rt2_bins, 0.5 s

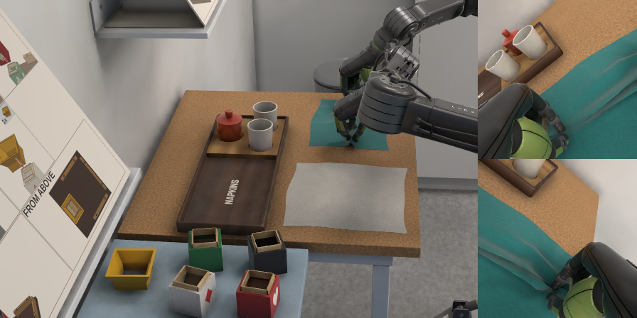R 421 -307 15, 0 4 -100, 100 -2 0, 0, tips 16 38 122, 17 53 123, 6 45 62, -10 43 56, -22 42 51. L 422 -122 14, -1 -3 -100, -100 2 1, 0, tips 16 -38 123, 18 -52 123, 6 -45 63, -10 -43 56, -22 -41 51. Base. Camera 366 1485 937, 17 -84 -52, -99 -16 -6

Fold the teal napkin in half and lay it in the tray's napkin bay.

0 127 131 157 128 128 128 255 128 128 128 128 128 128 128 128 128 128 128 128 128 128 128 128 126 157 128 128 128 255 128 128 128 128 128 128 128 128 128 128 128 128 128 128 128 128 128 128
